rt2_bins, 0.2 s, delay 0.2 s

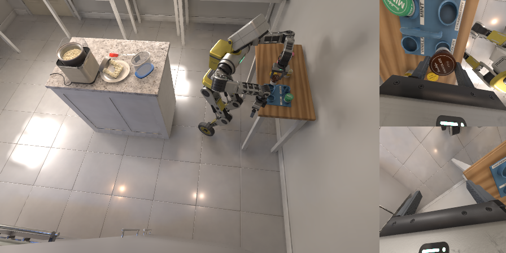R 377 -273 1013, 0 0 -100, 0 100 0, 110. L 379 97 986, 0 0 -100, -94 -34 0, 60. Base. Camera 445 -1120 2204, -28 36 -89, 83 56 -4

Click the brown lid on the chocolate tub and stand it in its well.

0 128 128 128 128 128 128 0 129 129 108 128 128 128 149 128 128 128
